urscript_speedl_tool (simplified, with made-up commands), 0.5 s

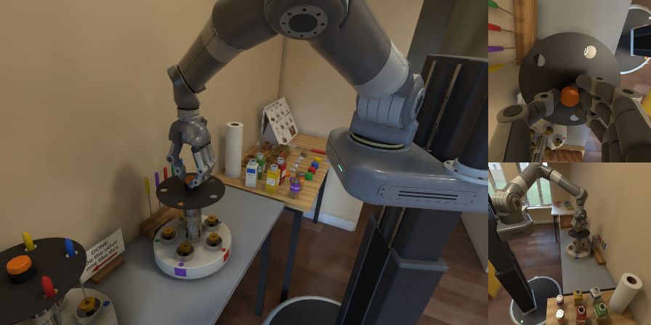R -139 384 687, 0 100 -1, 94 0 -34, 29, tips 0 -26 176, 30 19 177, 0 25 178, -30 20 177. Base. Camera 677, 2 44 90, 100 -5 0

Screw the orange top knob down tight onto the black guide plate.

speedl(in_tool([0.000, -0.001, 0.000, 0.00, 0.01, 0.50]), a=5)
rq_move(232)
set_thumb([0.000, -0.009, 0.003])
set_index([0.000, 0.003, 0.000])
set_middle([0.000, 0.006, 0.002])
set_ring([0.000, 0.003, 0.000])
set_base([0.000, 0.000, 0.000])
